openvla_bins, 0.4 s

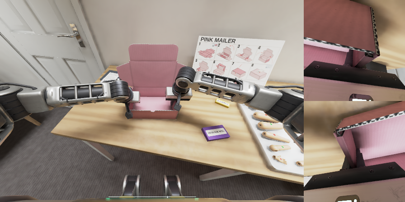R 119 12 548, -1 46 89, -100 -2 0, 12. L -110 -1 559, 1 16 99, -100 -1 1, 10. Base. Head 0 49. Camera 1247, 0 -66 -75

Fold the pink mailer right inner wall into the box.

128 128 128 128 128 129 13 128 128 128 128 128 128 19 128 128 128 128 128
